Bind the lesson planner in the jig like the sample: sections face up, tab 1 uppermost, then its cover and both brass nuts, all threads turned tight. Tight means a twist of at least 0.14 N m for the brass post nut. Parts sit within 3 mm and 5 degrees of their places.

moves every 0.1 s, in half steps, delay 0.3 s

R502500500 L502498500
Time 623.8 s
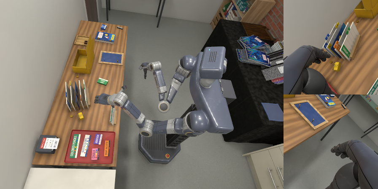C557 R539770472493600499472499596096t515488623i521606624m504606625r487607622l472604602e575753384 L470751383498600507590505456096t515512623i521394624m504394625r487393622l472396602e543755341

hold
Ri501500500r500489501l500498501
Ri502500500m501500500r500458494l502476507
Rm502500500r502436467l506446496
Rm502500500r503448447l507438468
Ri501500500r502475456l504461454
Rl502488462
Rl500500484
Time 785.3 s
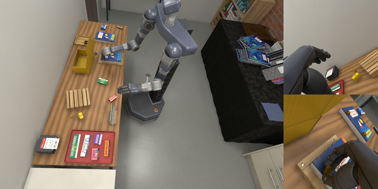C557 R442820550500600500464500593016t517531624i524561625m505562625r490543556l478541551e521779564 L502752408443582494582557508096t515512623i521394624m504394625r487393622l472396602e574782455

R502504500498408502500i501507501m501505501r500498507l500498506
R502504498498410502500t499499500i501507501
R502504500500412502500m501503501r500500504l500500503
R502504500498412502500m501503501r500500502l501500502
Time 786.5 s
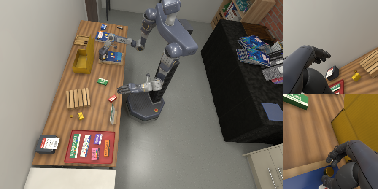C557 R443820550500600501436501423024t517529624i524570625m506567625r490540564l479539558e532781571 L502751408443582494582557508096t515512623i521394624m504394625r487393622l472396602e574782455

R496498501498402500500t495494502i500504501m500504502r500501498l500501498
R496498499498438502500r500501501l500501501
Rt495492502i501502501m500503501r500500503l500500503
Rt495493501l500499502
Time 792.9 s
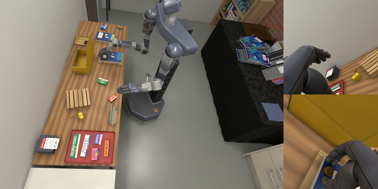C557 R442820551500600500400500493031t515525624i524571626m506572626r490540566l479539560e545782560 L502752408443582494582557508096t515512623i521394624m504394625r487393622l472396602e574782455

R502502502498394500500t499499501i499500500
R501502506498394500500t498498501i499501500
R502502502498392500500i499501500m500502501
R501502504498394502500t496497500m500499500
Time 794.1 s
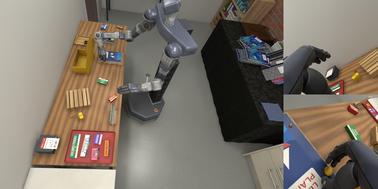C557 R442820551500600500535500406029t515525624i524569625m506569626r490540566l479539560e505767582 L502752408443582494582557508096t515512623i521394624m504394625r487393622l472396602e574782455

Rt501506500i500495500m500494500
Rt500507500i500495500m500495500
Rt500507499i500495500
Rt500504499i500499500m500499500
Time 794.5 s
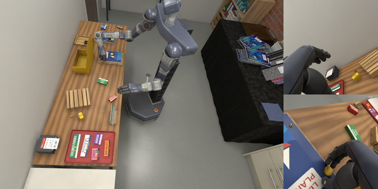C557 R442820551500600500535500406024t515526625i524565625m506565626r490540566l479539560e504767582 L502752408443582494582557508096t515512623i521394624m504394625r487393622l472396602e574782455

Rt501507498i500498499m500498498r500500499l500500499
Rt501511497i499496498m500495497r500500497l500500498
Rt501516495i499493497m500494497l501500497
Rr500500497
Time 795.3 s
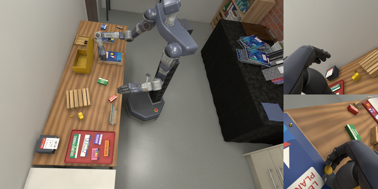C557 R442820551500600500534500406014t515532624i524561625m507560625r490540563l479539557e504767582 L502751408443582494582557508096t515512623i521394624m504394625r487393622l472396602e574782455

R503504496500600500500
R503504496500604500500t506513497r500501498l500501498
R505504495498606498500
R505504495498606498500
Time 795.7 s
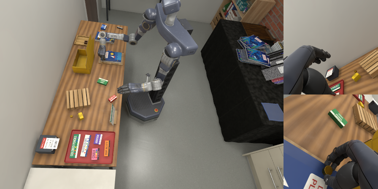C557 R442820551499600500487500401013t511532624i524560625m506559625r490540559l479539554e515773580 L502751408443582494582557508096t515512623i521394624m504394625r487393622l472396602e574782455

R505506493500604500500t509513496i498494498r499501499l500501499
R503506493500600500500
R503506493500594500500t511513496r499501499l500501499
R503506493500590500500
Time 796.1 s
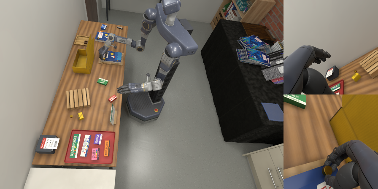C557 R442820551500600501421501439012t510532624i524560624m506558624r491541558l479540552e535781568 L502751408443582494582557508096t515512623i521394624m504394625r487393622l472396602e574782455

R503506493500586500500
R503506493500586500500t511514497i499495499r500501499
R503506494500588500500
R503506494500592500500e440494525
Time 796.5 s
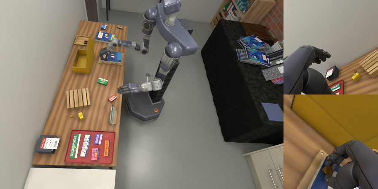C557 R442820551500600501400500503012t510532623i523560624m505558624r490542557l478541551e544782560 L502751408443582494582557508096t515512623i521394624m504394625r487393622l472396602e574782455

R501506494500600500500t511513496i499494498r500501499
R499508496502606500500
R499506496502606498500
R499506496502582498500
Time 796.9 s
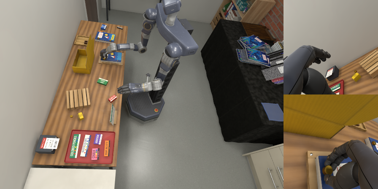C557 R443820551500600499423500564012t512533624i524561625m505559625r490542556l478542551e538782563 L502751408443582494581557508096t515512623i521394624m504394625r487393622l472396602e574782455

R498504498500540500500
R500504498498512500500t502512497
R502504498
hold
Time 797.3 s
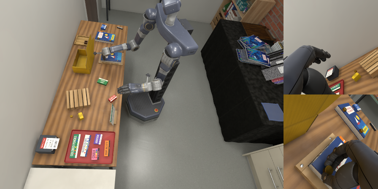C557 R442820550500600501478499598012t519533624i524560624m505560625r490543556l478542551e518778563 L502752408443582494582557508096t515512623i521394624m504394625r487393622l472396602e574782455

Rt501506498i499497499m500497499
Rt500500499i500499500m500499500
Rt500498500i500501500m500502500
Rt500497500i500503500m500503500
Rt500497500i500505500m500504500
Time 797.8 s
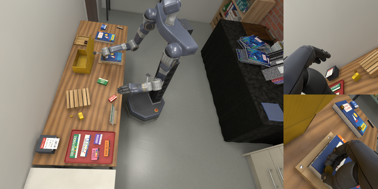C557 R442820550500600500480499598013t519532624i524560624m505560625r490543556l478542551e516777562 L502751408443582494582557508096t515512623i521394624m504394625r487393622l472396602e574782455

Rt499495500i500507501m500507501r500499502l500499502
Rt498496500i500508501m501508501r500497503l500499504
Rt497497500i500509502m501509501r500498506l500499503
Ri500510502m502508501r500499504l501499505
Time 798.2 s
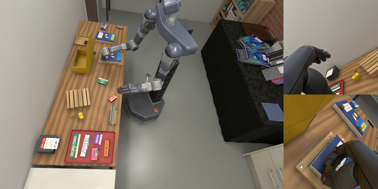C557 R442820550500600500480500598018t518529624i524563624m505562624r490543556l478542551e516777562 L502752408443582494582557508096t515512623i521394624m504394625r487393622l472396602e574782455

Ri500509502
R501504504500492500500i500510501m501504501r500500502l501499504
R501506504498474500500i500509501m500502501r500500502
R501506504498448500500i500508501m500501501r500500502
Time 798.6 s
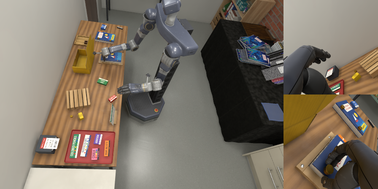C557 R442820550499600500480500598028t516526624i523567625m507571625r490540561l478540556e516777562 L502752407443582494582557508096t515512623i521394624m504394625r487393622l472396602e574782455

R504506503498420500500m500500501r500500502l500500501
R504506501498404500500i501504501r500500502
R502506498498400500500i502502501m500500501r500500502
R501506496498404500500i502499501m500499501
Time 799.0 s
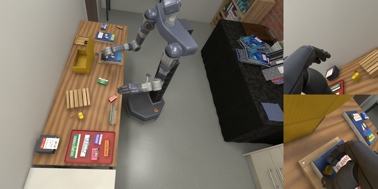C557 R442820550499600500453499588032t516525624i522573625m507572625r490540564l479539559e522779564 L502752408443582494582557508096t515512623i521394624m504394625r487393622l472396602e574782455

R501506496498410500500i502497501
R503506496498412500500i501496500
R505506497498414500500i501495500
R504506499498414500500m499500500
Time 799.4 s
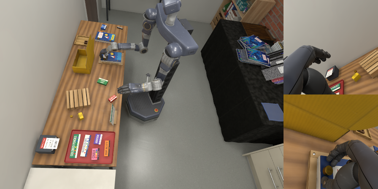C557 R443820550499600500407499536033t515525624i524576626m507570626r490540566l478539560e541782562 L502751408443582494582557508096t515512623i521394624m504394625r487393622l472396602e574782455

R502506498498410500500i501496500
R502504500498404498500i501497500e451496543
R502504502498398500500i500497499
R503504505498394500500t499499500i499499499
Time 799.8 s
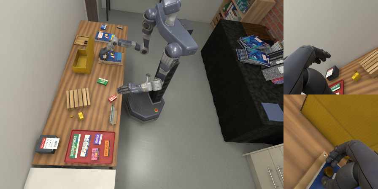C557 R442820550499600500403499474030t515525624i524571626m506569626r490540566l478539560e545782560 L502752408443582494582557508096t515512623i521394624m504394625r487393622l472396602e574782455

R504502503498392500500m501502501
R502502502498394500500t497498501m501503501
R502502502498394500500
R500502502498394500500m500501500
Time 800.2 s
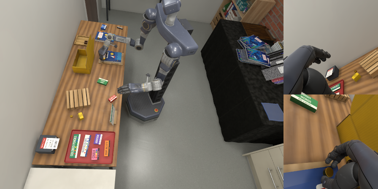C557 R443820550500600501448501415027t517526624i524568625m505567625r490540566l478539560e532780571 L502751408443582494582557508096t515512623i521394624m504394625r487393622l472396602e574782455

R500502502498412500500
R500502502498452500500t496497500m500499499
R500502502498484502500t495497500
Rt495496500
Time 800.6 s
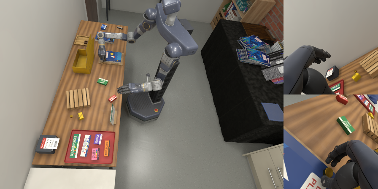C557 R443820550500600501522501403028t517526624i524569625m506570626r490540566l478539560e510770582 L502751408443582494582557508096t515512623i521394624m504394625r487393622l472396602e574782455

hold
Rt499503500i500494500m500494500
Rt501507500i500490500m500490500
Rt501502500i499500500m500499500
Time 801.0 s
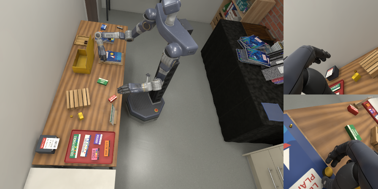C557 R442820550499600500535500406028t514525624i524569625m506569625r490540566l478539560e505767582 L502751408443582494582557508096t515512623i521394624m504394625r487393622l472396602e574782455

Rt501509498i499498499m500499499r500500499l500500499
Rt501514496i499496498m500497498r500500497l501500497
Rt502517496i500493498m500493498
Ri500495499r500500497
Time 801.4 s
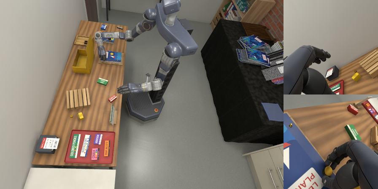C557 R442820551499600500535500406021t515528624i523564625m506563625r490540566l478539560e505767582 L502751408443582494582557508096t515512623i521394624m504394625r487393622l472396602e574782455

Rr500500497l501500498
R505502497498506498500l501500498
R505502497500522498500r500500497l500500498
R505502497500546500500r500500497l500500498e545526501
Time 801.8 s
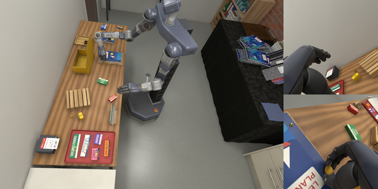C557 R442820551499600500535500406015t515532624i524561624m507562624r490540562l479539557e505767582 L502751408443582494582557508096t515512623i521394624m504394625r487393622l472396602e574782455

R505504497500576500500
R505504495498596500500i499496499r500501498l500501498
R503504494498604500500
R503504494500606500500t507512497i499496499r500501498l500501498
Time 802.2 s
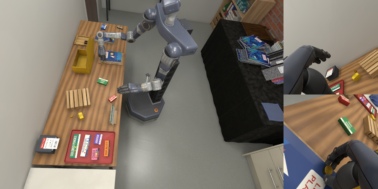C557 R442820551500600501511501401014t513532624i524561625m507561624r490540559l479539554e509769582 L502751408443582494582557508096t515512623i521394624m504394625r487393622l472396602e574782455

R501504494500606498500
R501504494500606500500
R503506494500602500500t508513497r499502499l500501499
R503506494500596500500
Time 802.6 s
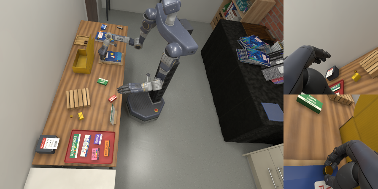C557 R442820551500600501439501421014t511532623i524561625m507561624r490541557l479540552e529779573 L502751408443582494582557508096t515512623i521394624m504394625r487393622l472396602e574782455

R503506494500592500500t509513496
R503506494500588500500
R503506494500586500500
R503506496500588500500
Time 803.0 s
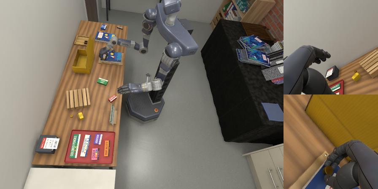C557 R442820551501600501402501483014t511532624i524560625m507561624r490542556l478541551e543782562 L502751408443582494582557508096t515512623i521394624m504394625r487393622l472396602e574782455

R502506498502592500500
R502506498502598500500m499494498e418492525
R502506500502604498500
R504506503500606498500t502510498i499496499
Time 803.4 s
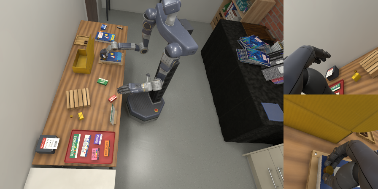C557 R442820550500600500411500545013t516533623i524560624m507563625r490543556l478542551e542782562 L502752408443582494582557508096t515512623i521394624m504394625r487393622l472396602e574782455

R506504503500594498500t499510497m500492497
R508504502500556498500t497509497m500494498
Ri499497499m500492497
Rt496509497m500493498
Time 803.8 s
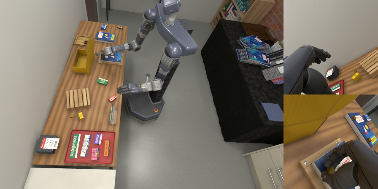C557 R441820550499600500465500594010t521535623i523558624m506563624r490543556l478542551e522779564 L502752407443582494582557508096t515512623i521394624m504394625r487393622l472396602e574782455

hold
hold
Rt497506498i500499500m500495499
Rt499501500m500499500
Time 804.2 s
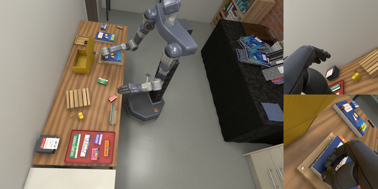C557 R441820550499600500480500598010t520535623i523558624m506563624r490543556l478542551e516777562 L502751408443582494582557508096t515512623i521394624m504394625r487393622l472396602e574782455

Rt500499500i500501500m500501500
Rt500498500i500503500m500503500
Rt500497500i500504500m500504500
Rt500496500i500505500m500504500
Rm500504501
Ri500504501m500504501
Ri500504501
